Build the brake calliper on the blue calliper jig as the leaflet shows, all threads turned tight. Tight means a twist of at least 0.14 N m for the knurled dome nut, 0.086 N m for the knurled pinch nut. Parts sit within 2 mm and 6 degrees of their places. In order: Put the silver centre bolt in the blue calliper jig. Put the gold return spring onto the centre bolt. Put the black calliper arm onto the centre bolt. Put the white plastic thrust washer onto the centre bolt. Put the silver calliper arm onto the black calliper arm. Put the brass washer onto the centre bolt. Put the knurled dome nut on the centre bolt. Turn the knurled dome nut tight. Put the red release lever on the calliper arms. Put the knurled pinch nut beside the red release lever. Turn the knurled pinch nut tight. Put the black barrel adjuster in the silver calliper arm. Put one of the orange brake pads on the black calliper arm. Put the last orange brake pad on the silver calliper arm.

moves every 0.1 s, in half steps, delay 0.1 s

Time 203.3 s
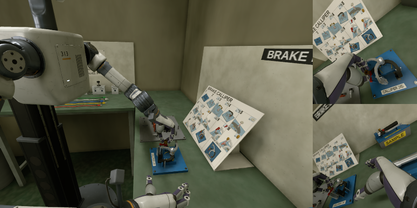C522 R509597327524536590597500474096t515488623i521606624m504606625r487607622l472604602e392575290 L512601387499600499405499469012t515467624i524440625m506440625r490460566l479461560e464567460

L500502502502538500500t501497499m500501499
L500502504500586502500t502492497i499502499m500502498r500500498l500499498e513480585
L500502504500612502500t502488496i499505498m500503498r500500497l501500497
L500500504500616500500l501500497
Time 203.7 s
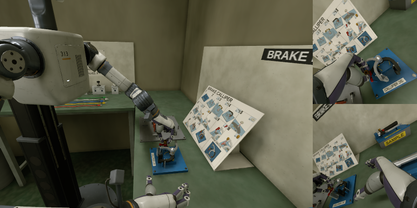C522 R509597327524536590597500474096t515488623i521606624m504606625r487607622l472604602e392575290 L512601387499600500400499500009t516465624i524440625m506441624r490460565l479461559e464567464

L500500502498616500500t499491498m500503499r500500497l501500497e513452591
L500500502498614502500t499492498r500500497
L502500502498608502500m499504499l500500498
L502500500498604502500r500500497l500500498
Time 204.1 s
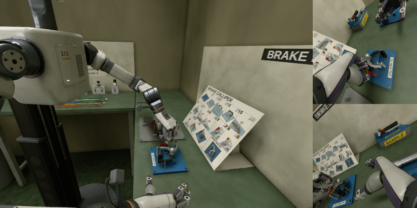C522 R509597327524536590597500474096t515488623i521606624m504606625r487607622l472604602e392575290 L512601387499600501430499571008t516464624i524441625m506441625r490460561l479461555e467558481

L502500500498596502500e530448506
L502500500498594500500t498492497r500499497l500499498
L504500500498596500500
L502500500498600502500
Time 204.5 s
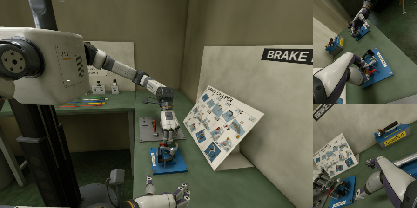C522 R509597327524536590597500474096t515488623i521606624m504606625r487607622l472604602e392575290 L512601387500600501489499599008t516464623i524441625m505442625r490460558l479460553e473548484

L502500500498602502500t499493498r500499499l500499499
L502500498500608502500e530478402
L502500498500612500500
L500500496500616500500t499493498r499499499l500499499
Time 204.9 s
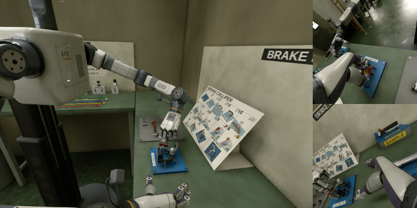C522 R509597327524536590597500474096t515488623i521606624m504606625r487607622l472604602e392575290 L512601387500600500556500583008t515464624i524441625m505442625r490459557l478459552e477545470

L500500496500618500500e513456356
L500500496500618500500e503444350
L500500498500610500500
L500498498502576500500
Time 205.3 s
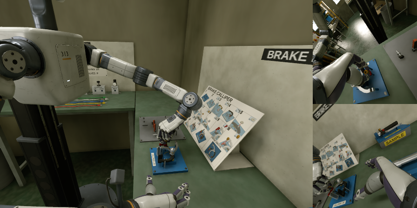C522 R509597327524536590597500474096t515488623i521606624m504606625r487607622l472604602e392575290 L512601387499600499599501517008t515465624i524441625m505442625r490458556l478458551e481537443

hold
L502500502502508498500
hold
Lt498492497m501503498r500499499
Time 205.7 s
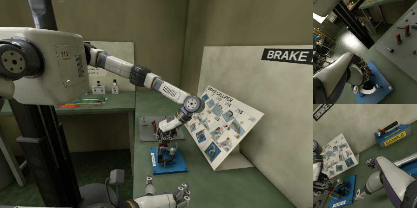C522 R509597327524536590597500474096t515488623i521606624m504606625r487607622l472604602e392575290 L512601387499600500600501493008t515465624i524441625m505442625r490458556l478458551e478534430

hold
Lt498494498i499503499
Lt500498500i500501500m499502500
L500500500t500501500i500499500m499500500r500501501
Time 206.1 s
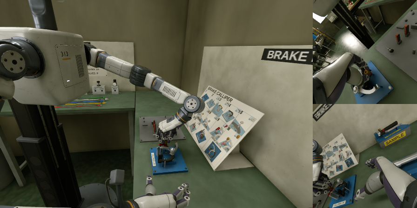C522 R509597327524536590597500474096t515488623i521606624m504606625r487607622l472604602e392575290 L512601387499600500600501493008t515465624i524441625m506441624r490457556l478458551e478534430

Lt501503500i500497500m499497500
Lt500503500i500496500m500497500
Lm500497500
Lm500498500r500500501l500501501
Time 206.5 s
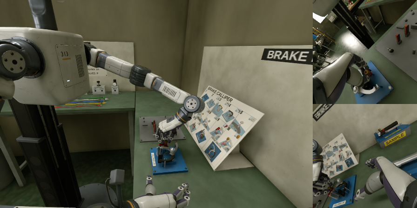C522 R509597327524536590597500474096t515488623i521606624m504606625r487607622l472604602e392575290 L512601387499600500600501493015t515468624i524438625m505439625r490458557l478458551e478534430

Lt500502500m500498500r500501504
L500500500500496500500i500499500m501498500l501502505
L500500500500460500500r500501507l501501503
L500502502500418500500l501502504e522518605
L502502506500392500500r500500504l501501503
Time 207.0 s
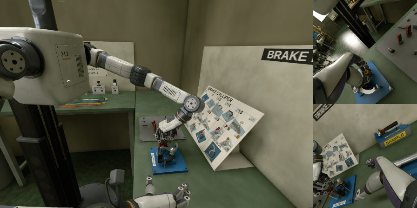C522 R509597327524536590597500474096t515488623i521606624m504606625r487607622l472604602e392575290 L512601386500600500600500502019t515470624i524436625m506436625r490460561l478460555e479535433

L500500506500384500500r500500502
L498498504498384500500l500500502
L496498502498384500500r500500501e484520637
L496498500498388500500l500500501
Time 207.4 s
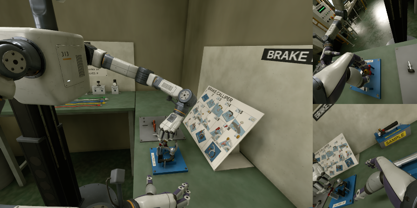C522 R509597327524536590597500474096t515488623i521606624m504606625r487607622l472604602e392575290 L513601387500600501571499570019t515470624i524436625m506436625r490460566l479461558e481540461

L498498500498392500500l500500501
L496500500498400500500
L496500500498406500500e481504557
L494500498498410500500e470538536
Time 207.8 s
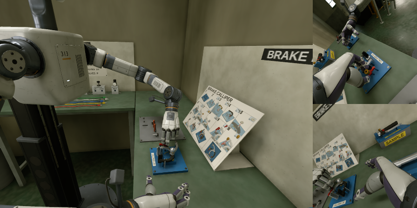C522 R509597327524536590597500474096t515488623i521606624m504606625r487607622l472604602e392575290 L512601387500600501513499599019t515470624i524436625m506436625r490460566l479461559e477541481

L496500498500406500500e455580515
L498500498500400500500e450596493
L500500500500394498500
L500500498502388498500
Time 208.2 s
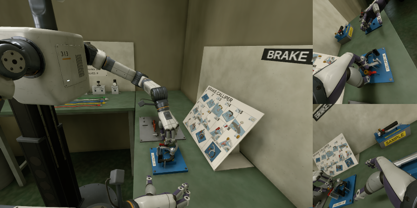C522 R509597327524536590597500474096t515488623i521606624m504606625r487607622l472604602e392575290 L511601387499600500444499583019t515470624i524436625m506436625r490460566l478461559e469553485

L500500498502384498500
L498500496502384500500t500499500i500502500m500501500
L498502498502384500500t500497500i500504500m500504500
L498502498504384500500i500504500
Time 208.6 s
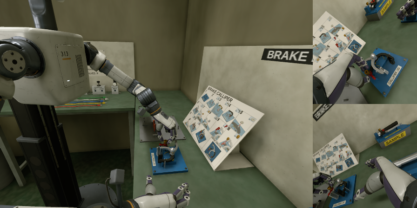C522 R509597327524536590597500474096t515488623i521606624m504606625r487607622l472604602e392575290 L512601387499600499402499520019t515470624i524436625m506436625r490460566l478461559e465564472

L498502498504414500500t500497500i500505500m500504500e493514411
Lt500497500i500505500m500504500
L500502502502522500500t500502500i500505500m500499500
L500502502502574500500t501499500i499501500m500501500
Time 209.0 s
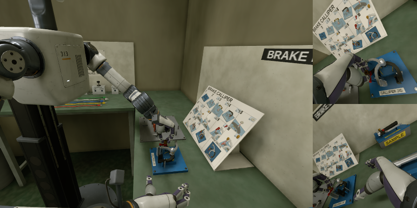C522 R509597327524536590597500474096t515488623i521606624m504606625r487607622l472604602e392575290 L512601387500600499407499464012t515467624i524441625m506440625r490460566l478461559e463568456

L500502504500606500500t501493498i499502499m500502499r500500498l501499499e512474603
L498500504500614500500t501488497i498503498m500505498r500500497l501499497
L500500504500616502500i499504498
L500500502500616502500i499507497m500505498r500500497l501500497
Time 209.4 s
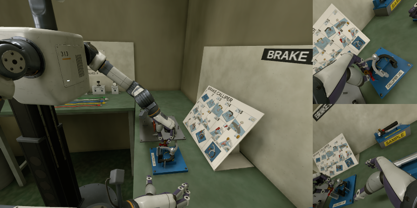C522 R509597327524536590597500474096t515488623i521606624m504606625r487607622l472604602e392575290 L512601387500600501403500524009t516465624i524441626m506441625r490460565l479461558e465564473

L502498502498612502500t499492498i499507498r500500497
L502498502496606502500l500500498
L502500502496598502500r500500497l500500498e529442516
L502500502498594500500l500500498
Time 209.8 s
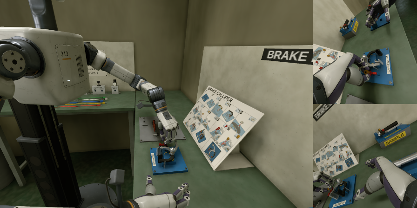C522 R509597327524536590597500474096t515488623i521606624m504606625r487607622l472604602e392575290 L512601387499600501439498579008t516465624i524442625m507441625r490460561l479461555e469554484

L504498502498594500500
L502500500498598502500t499492497m499505498r500499497l500499498
L502500500498604502500
L502500500498608502500
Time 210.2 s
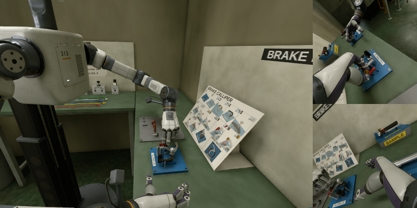C522 R509597327524536590597500474096t515488623i521606624m504606625r487607622l472604602e392575290 L512601387500600501508499600008t516465624i524442625m506441625r490460559l479460553e474548479

L502500498500612502500e530466392
L502498498500614500500r499499499l500499499
L502498498500616500500
L500500498500616502500e505450352
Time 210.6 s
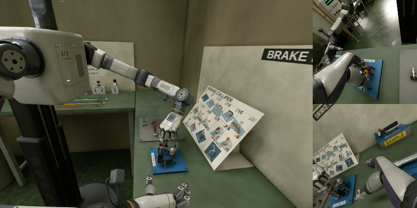C522 R509597327524536590597500474096t515488623i521606624m504606625r487607622l472604602e392575290 L512601387500600500575500567008t515465624i524442625m506442625r490459557l478459551e480542459

L500500496500616500500r500498499
L500498496500588500500
L500498498502546500500
hold
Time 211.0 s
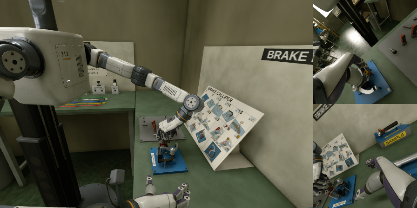C522 R509597327524536590597500474096t515488623i521606624m504606625r487607622l472604602e392575290 L512601387499600499600501498008t515465624i524442625m506442624r490457556l478458551e479535433

hold
L500500500
hold
hold
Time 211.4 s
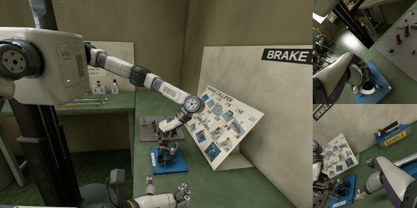C522 R509597327524536590597500474096t515488623i521606624m504606625r487607622l472604602e392575290 L513601387499600500600501493008t515465624i524443625m506442625r490457556l478458551e478534430

Lt499492498i499504499m500503499
Lt500496499i500502499m500501499
Lt500501500i500499500m500499500
Lt500503500i500498500m500498500
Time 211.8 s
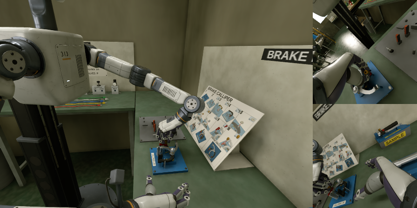C522 R509597327524536590597500474096t515488623i521606624m504606625r487607622l472604602e392575290 L512601387499600500600501493008t515465624i524442625m506442625r490457556l478458551e478534430

Lt500504500i500496500m500497500
Lm500497500
Lt500501500
Li500497500m500498500r500501502l500501501
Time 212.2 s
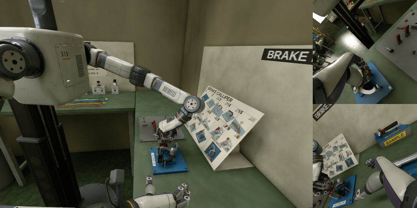C522 R509597327524536590597500474096t515488623i521606624m504606625r487607622l472604602e392575290 L512601387499600500600501493016t515469624i524438625m506438625r490457556l478458551e478534430

Lt500501500r500502506l500502505
L500502500500468500500r500502504l500501504
L500502502500426498500r500501507l500500505e522516597
L502502506500394498500m500499501r500501505l501501504
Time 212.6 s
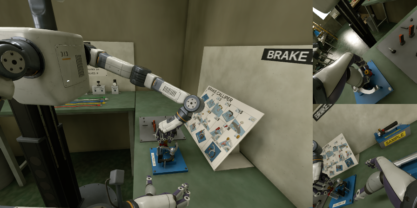C522 R509597327524536590597500474096t515488623i521606624m504606625r487607622l472604602e392575290 L512601386499600501600501499018t515470624i524436625m506437625r490459560l478460554e479535432

L500500506500384500500t500501501r500501505l501501504
L498498504498384500500r500500502e495528646
L498498500498382500500r500500501
L498498500498388500500
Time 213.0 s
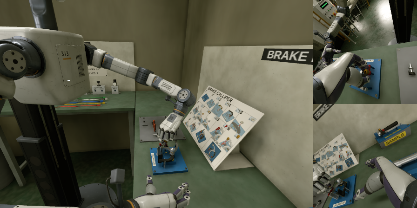C522 R509597327524536590597500474096t515488623i521606624m504606625r487607622l472604602e392575290 L513602388500600502574499568020t515471624i524436625m506435626r490460566l479461559e481540459

L498500500498394500500e480504601
L498498500498400500500
L496498500498404500500e480500565
L494500498498410500500e469536542
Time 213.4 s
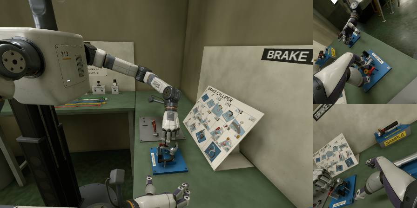C522 R509597327524536590597500474096t515488623i521606624m504606625r487607622l472604602e392575290 L512601388499600501501499600020t515471625i524436625m506435626r490460566l479461559e477541480

L494500498498408498500e455576519
L498500498500404498500e448596497
L502500500500394498500
L500502498500388498500
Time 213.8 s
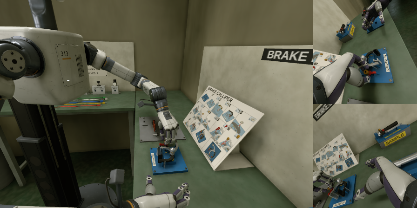C522 R509597327524536590597500474096t515488623i521606624m504606625r487607622l472604602e392575290 L511601387499600500440499580020t515471625i524436625m506435626r490460566l479461559e469552485

L500500498502384498500
L498500496502384500500
L500500496502384500500t500494500i500505500m501506500
L500502496502382500500e489530383
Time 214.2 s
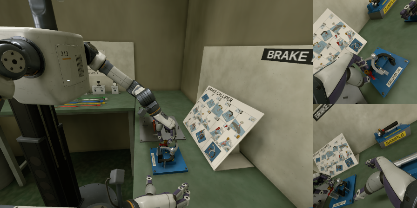C522 R509597327524536590597500474096t515488623i521606624m504606625r487607622l472604602e392575290 L512601387499600499401499515020t515471625i524436625m506436626r490460566l479461559e465564473

L498500498504406500500t500494500i500505500m500506500
L498500500504448500500t500494500i500506500m500506500
L498502502504508500500t501499499m500502499
L500502502502564500500t501495498i499501499m500503498
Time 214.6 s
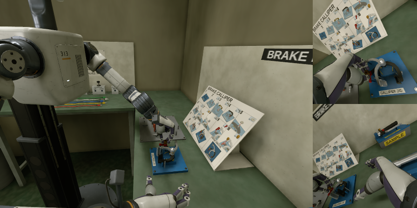C522 R509597327524536590597500474096t515488623i521606624m504606625r487607622l472604602e392575290 L512601387500600499407499464010t514467626i525442626m507441627r490460566l479461559e463569456

L500502504500602500500t502490497i498502498m499505497r500500499l500500499e514476599
L500500504500616500500t501486496i498504498m499506498r500500497l501500497
L500500502500616502500t500486496i499506498
L500500502500618502500t499488496i499507498m500505498r500500497l501499497
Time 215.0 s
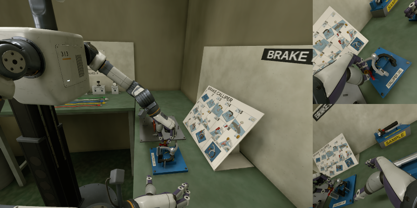C522 R509597327524536590597500474096t515488623i521606624m504606625r487607622l472604602e392575290 L512601387500600501404499529008t516464624i524440626m506443626r490460564l479461557e465565471

L500500502498612502500r500500497l501499498e520442563
L502500502496604502500l500500498
L502500500496598502500t498489496m500506497r500500497l500500498
L504500500498596500500e530454498
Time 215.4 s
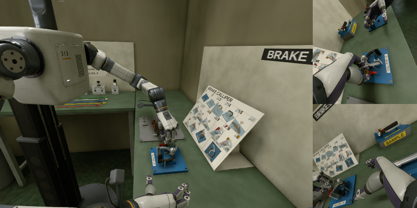C522 R509597327524536590597500474096t515488623i521606624m504606625r487607622l472604602e392575290 L512601387499600501450499587007t516464624i524441626m506442626r490460561l479460555e468554484

L504500500498594500500r500499497l500499498
L504500500498598502500
L502500500498602502500
L502500500500606502500t498489497r500499498l500499499
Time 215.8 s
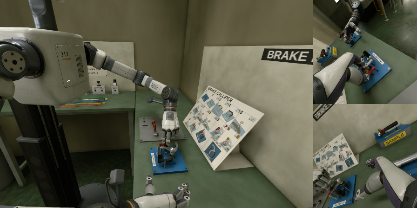C522 R509597327524536590597500474096t515488623i521606624m504606625r487607622l472604602e392575290 L512602387500600501514499599007t515464624i524441625m506442625r490459558l479459552e474548480

L500500498500612502500e530468392
L502498498500616502500
L502500498498616500500m500506498r499499499l500499499
L498500498500614500500e508452360
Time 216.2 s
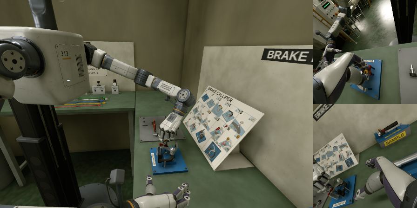C522 R509597327524536590597500474096t515488623i521606624m504606625r487607622l472604602e392575290 L512602387499600500573500569007t514464625i524441625m506442625r490458556l478459551e479543460

L498500498500616500500
L500498498500596500500
L500498498500554500500
L500500500502518498500
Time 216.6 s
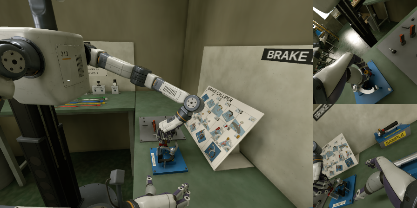C522 R509597327524536590597500474096t515488623i521606624m504606625r487607622l472604602e392575290 L512601387498600499600502496008t514465625i524442625m506442626r490458556l478458551e479535433

hold
hold
hold
hold
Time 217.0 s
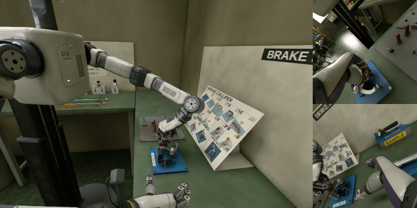C522 R509597327524536590597500474096t515488623i521606624m504606625r487607622l472604602e392575290 L512601387499600500600501493008t514465625i524442625m506442626r490458556l478458551e478534430

Lt499493498i499503499m500503499
Lt500499500i500501500m500501500
Lt500502500i500498500m500498500
Lt500504500i500496500m500496500
